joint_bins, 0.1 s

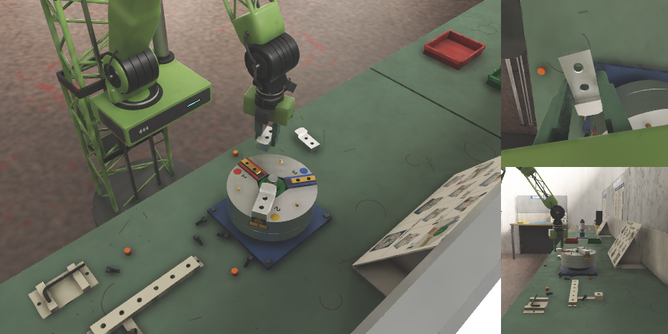R joints -3 19 127 0 34 -107, 623 29 88, 0 0 -100, 94 34 0, 32. Torso joints 567. Base. Camera 1163 -586 838, -48 50 -72, 70 71 2

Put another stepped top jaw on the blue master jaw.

130 126 119 129 139 140 1 128 128 128 128
